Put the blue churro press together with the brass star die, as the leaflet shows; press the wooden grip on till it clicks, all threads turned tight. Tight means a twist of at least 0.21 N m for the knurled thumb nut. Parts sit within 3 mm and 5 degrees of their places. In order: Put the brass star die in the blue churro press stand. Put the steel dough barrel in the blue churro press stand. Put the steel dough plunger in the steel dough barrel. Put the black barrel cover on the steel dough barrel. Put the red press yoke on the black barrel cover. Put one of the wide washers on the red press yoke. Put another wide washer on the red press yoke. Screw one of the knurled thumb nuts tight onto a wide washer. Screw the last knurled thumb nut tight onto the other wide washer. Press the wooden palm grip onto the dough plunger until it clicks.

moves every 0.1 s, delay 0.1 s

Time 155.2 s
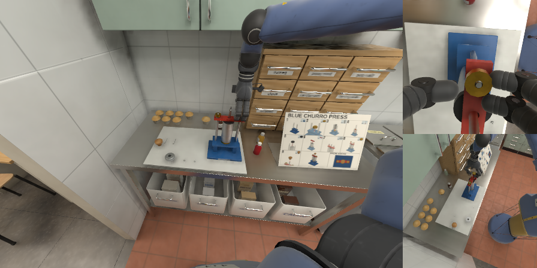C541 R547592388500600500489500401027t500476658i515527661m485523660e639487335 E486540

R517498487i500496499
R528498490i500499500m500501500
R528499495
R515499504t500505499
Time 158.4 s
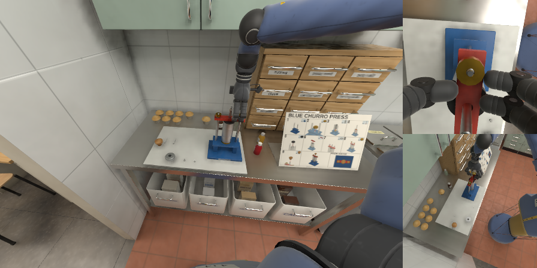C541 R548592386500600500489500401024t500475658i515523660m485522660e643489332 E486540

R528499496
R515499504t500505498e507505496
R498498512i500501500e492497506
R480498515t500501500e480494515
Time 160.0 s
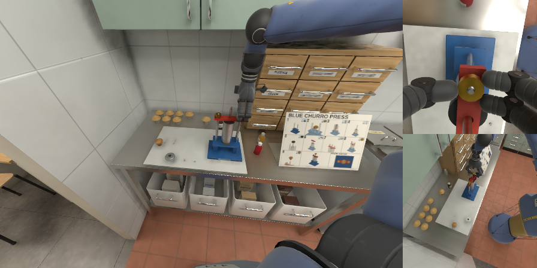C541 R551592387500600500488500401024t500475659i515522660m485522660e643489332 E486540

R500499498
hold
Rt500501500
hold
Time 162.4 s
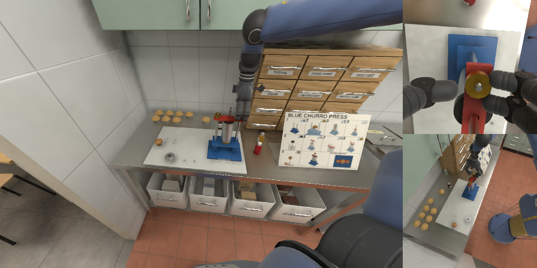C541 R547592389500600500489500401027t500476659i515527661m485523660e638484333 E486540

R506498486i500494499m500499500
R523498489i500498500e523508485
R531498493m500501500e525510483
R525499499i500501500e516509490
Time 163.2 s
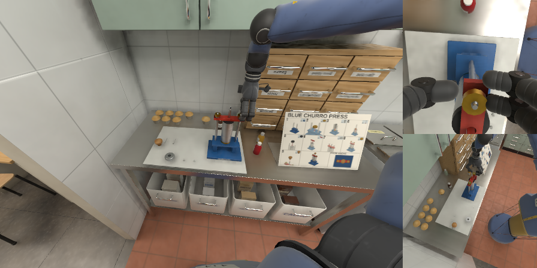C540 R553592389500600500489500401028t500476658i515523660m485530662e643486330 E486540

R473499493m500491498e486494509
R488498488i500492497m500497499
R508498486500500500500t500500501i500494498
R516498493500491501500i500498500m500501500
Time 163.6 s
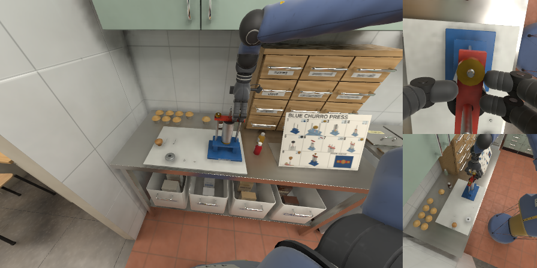C541 R549592386501600500489500401025t500475658i515523660m485522660e640484331 E486540

R513498503500479501500t500499500i500498500m500498500
R507499504500473500500i500496500m500495500e501500498
R500499501500472500500i500495500e498497499
R497498499500481499500m500501500
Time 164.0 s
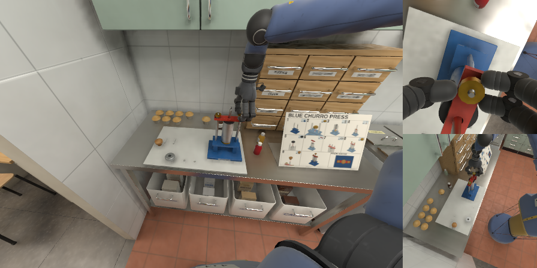C541 R551592387500600500526500403023t500474658i515521660m485520660e641484330 E486540

R499498499t500503499i500499499m500499499
Rt500509497i500494497m500495497
R499499499500502500500t500514494i500490494m500489495
R499499499500516500500
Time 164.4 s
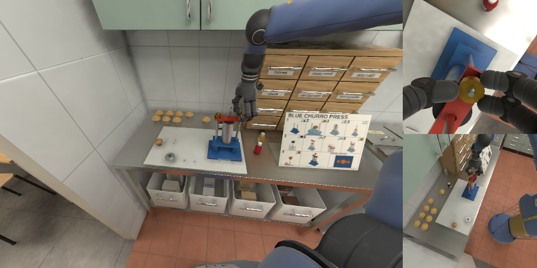C541 R551592387500600500531500405019t500478657i515520660m485519659e641484330 E486540

R499498499500534500500t500509495i500491496m500492496e504507501
R499498498501544500500t500510495i500491496m500490496
R499498498501547500500t500512494i500489495m500489495e504507502
R500498498500546500500t500513493m500489495
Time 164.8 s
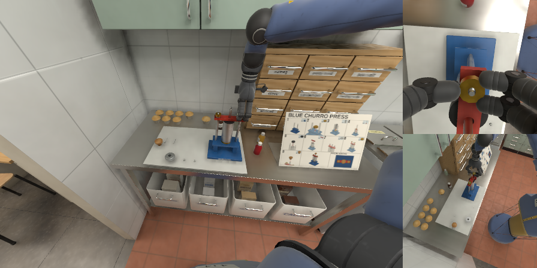C541 R552592387500600500471500404016t500479657i515517659m485518659e642486330 E486540

R499498498500546499500e502506503
R498498499500544499500i500493496
R498498499500529500500
R498498499500511500500
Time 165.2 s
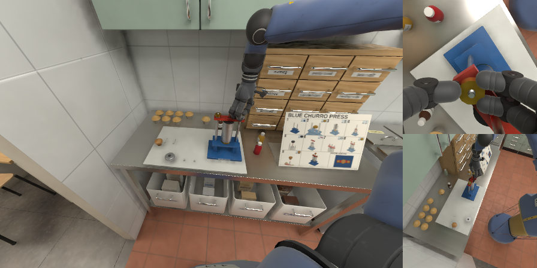C541 R552592387500600500425500434016t500479657i515516658m485519659e643488331 E486540

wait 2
Rt500507496i500497498m500493497
Rt500501500i500499500m500499500
Rt500499500i500501500m500501500
Rt500498500i500503500m500502500
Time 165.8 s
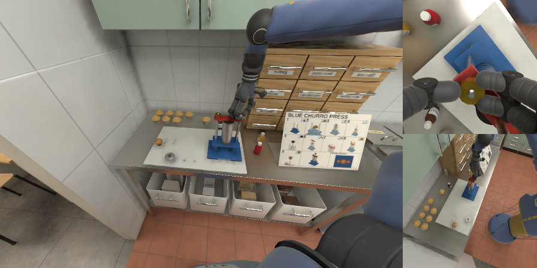C541 R552592387500600500422500437017t500478657i515516659m485519659e643488331 E486540

Rt500497500i500504500m500503500
Rm500503500
Ri500502500
hold
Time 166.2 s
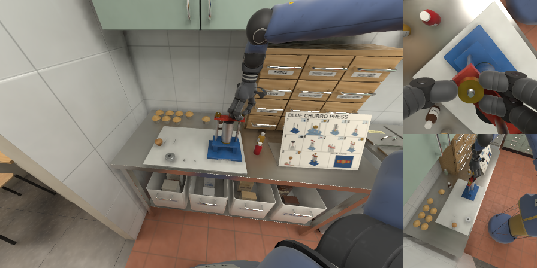C541 R552592387500600500422500438024t500475658i515520659m485523660e643488332 E486540

hold
Rt500501499i500501499
R499494499t500499500i500505500m500502500
R499484499i500506500e499493496
R497473499t500493501i500511501m500507500e497487493
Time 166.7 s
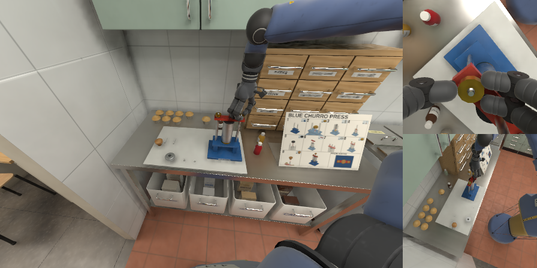C541 R552590387500600500422500438026t500475657i515523659m485524660e643486330 E486540

R492462499500498500500t500488505i500515508m500514507e490476490
R482462500500495500500t500485510i500511508m500513508e479467491
R469472502500492500500i500508508m500510508e470471501
R458487504500491499500i500504504m500505504e465482513
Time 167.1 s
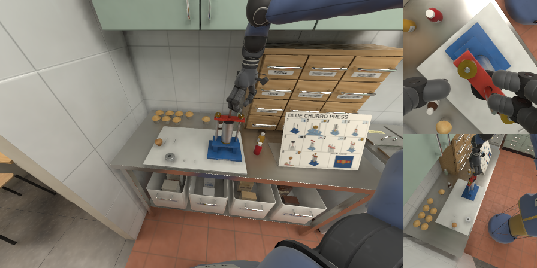C541 R546576388500600500425500434053t500461664i515537666m485537666e634474328 E486540

R452500507500490500500t500497502e463491521
R451510506500490500500t500500501e464497524
R452516505500490501500e464501525
R453519504500491501500t500501499e465504525
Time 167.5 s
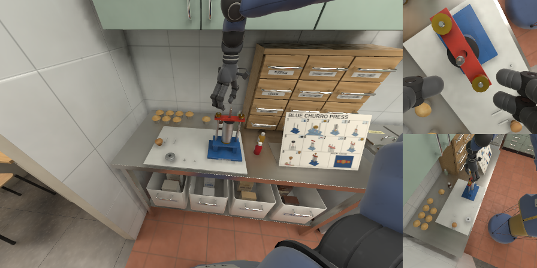C541 R526577391501600500436501423060t500458669i515540669m485540669e616470337 E486540

R454521504501492501500t500500499e465507526
R455523505501492501500
R456524505501492501500e468518528
R457525504500492501500
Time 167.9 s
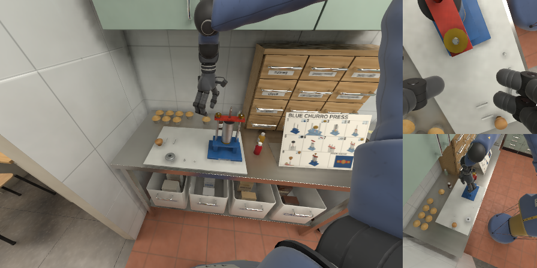C541 R506588393501600500447500415060t500458668i515540669m485540669e598473349 E486540

R457525505500492501500
R456525505501493501500
R455525504501493501500e461514519
R455525504501493501500e459514517
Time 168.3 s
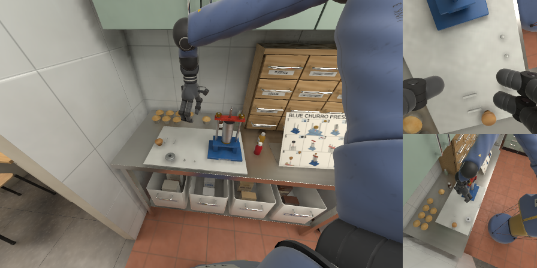C541 R489597395501600499456500410060t500458668i515540669m485540669e585478356 E486540

R455526505501492501500e459516516
R456526505501492501500e459518515
R457526505501493501500e459519514
R457526505501493501500e458520512
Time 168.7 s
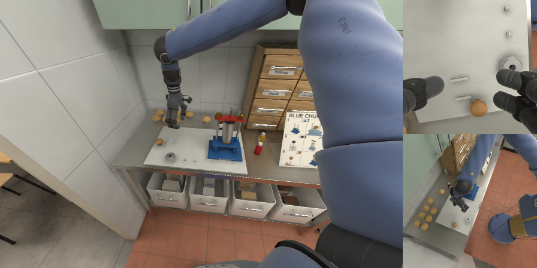C541 R470609398501600499466500406060t500458668i515540669m485540669e565483363 E486540

R456525505501492501500
R456526505501492501500
R456526505501492501500
R460528505501492501500
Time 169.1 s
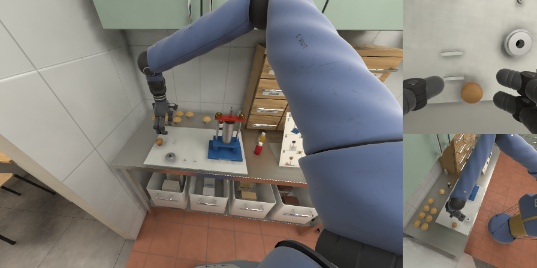C541 R450621401501600499478499403060t500458668i515540669m485540669e545492367 E486540

R467529504501492501500e464522504
R477528503501494501500
R489523501
R498516500
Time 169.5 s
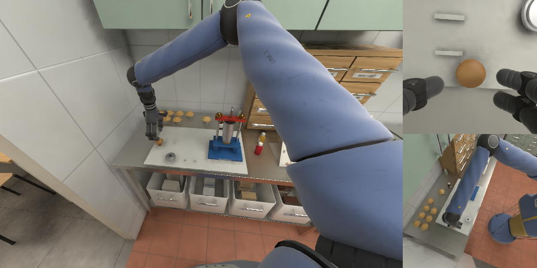C541 R436634402501600499489499401060t500458668i515540669m485540669e530501368 E486540

R501507499
hold
R499499498501499500500
hold
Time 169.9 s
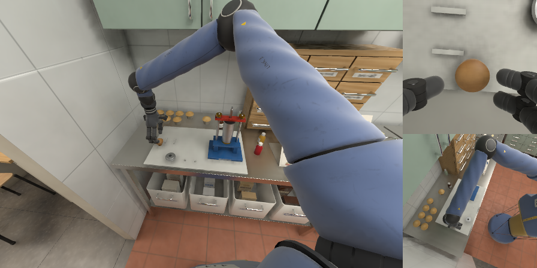C541 R435639403500600500489500401060t500458668i515540669m485540669e529504369 E486540

hold
hold
R501505498t500502498
R501512497t500503500i500498500m500498500
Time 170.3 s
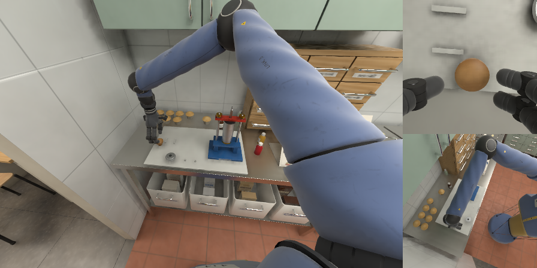C541 R435639403500600500490500401060t500458668i515540669m485540669e529504370 E486540

R500516497t500501498i500498497m500498497
R499517498t500502501i500498500m500498500
R499514499t500508498i500494499m500494499
R500510498t500502497i500496493m500496493
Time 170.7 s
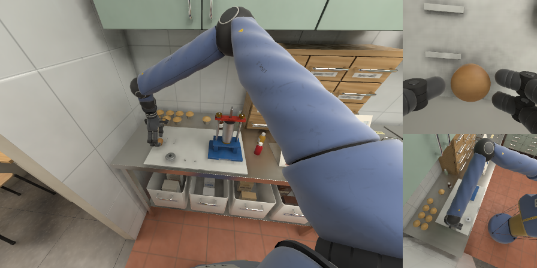C541 R435646402500600500490500401055t500460666i515538667m485538667e528508371 E486540

R500504498t500502493i500497493m500497493
R500500499t500499493i500499493m500499493
Rt500501495i500498497m500498497
Rt500501498i500497499m500497499
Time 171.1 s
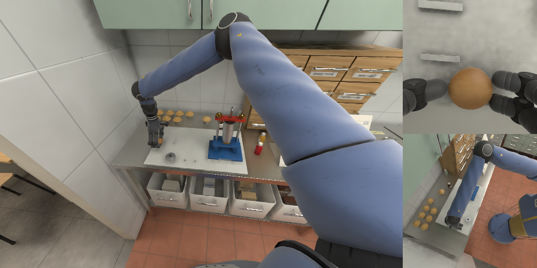C541 R436649402500600500490500401047t500464659i515534661m485534661e528510372 E486540

Rt500502500i500495500m500495500
Rt500503500i500495500m500495500
Rt500501501i500498499m500498499
Rt500508498i500494497m500494497
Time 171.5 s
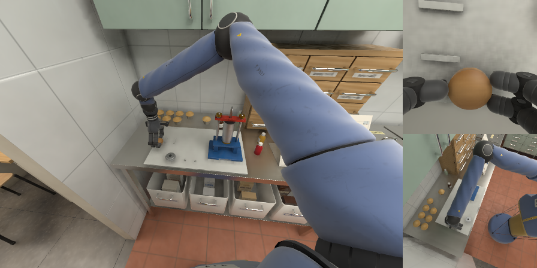C541 R436649402500600500490500401043t500465659i515530660m485530660e528510372 E486540

Rt500514495i500490495m500490495
Rt500517493i500488495m500488495
R499498498t500517492i500486496m500486496
R499492498
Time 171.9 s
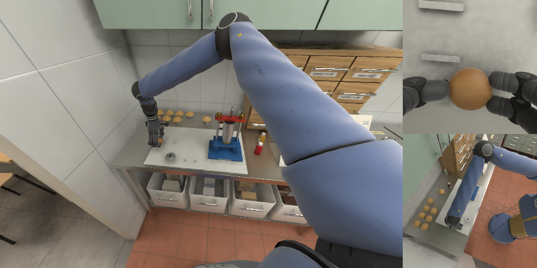C541 R436649402500600500490500401040t500467659i515529659m485529659e528510372 E486540

R501484499e500491497
R506475498m500486495e507485496
R514467496e515480495
R525463496500501500500e527476495
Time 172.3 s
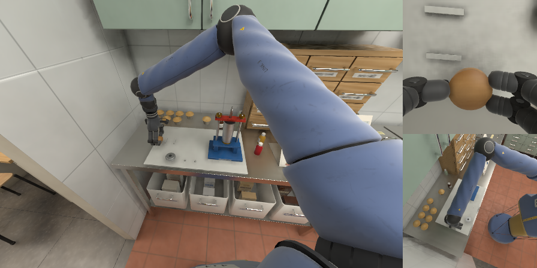C541 R438641402500600500490500401040t500467658i515529660m485529660e533502370 E486540

R535463495
R540464493
R541466493500500499500
R541466493e538477490
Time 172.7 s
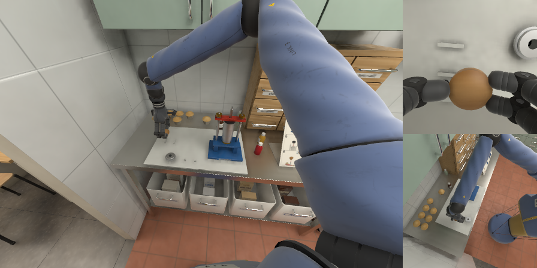C541 R453625400499600501489501401040t500467658i515529660m485529660e551491367 E486540

R541466493e539477488
R542466493e540479487
R542467493e540480486
R542466493e539481484
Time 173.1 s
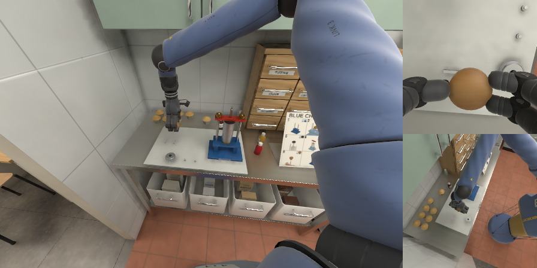C541 R472611397500600502489502401040t500467658i515529660m485529660e570480360 E486540

R541466493e539483483
R541466493500500499500e538484481
R542466494e538485480
R542466493e537486478
